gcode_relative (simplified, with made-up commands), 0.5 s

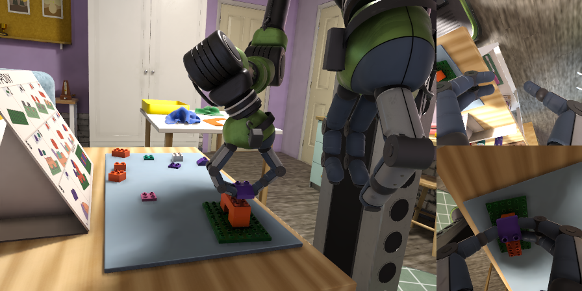R 388 195 82, 2 3 -100, 98 -21 1, 26, tips 0 -22 129, 12 20 130, -12 23 130. L 416 471 191, 1 1 -100, 43 90 1, 43, tips 0 31 129, 12 -30 131, -12 -30 130. Base. Camera 617 661 278, -35 -91 -21, -94 34 7

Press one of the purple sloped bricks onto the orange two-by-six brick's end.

T1 G91 G1 X0.2 Y0.8 Z-6.8 A0.1 B-0.2 C-0.8 S11.0
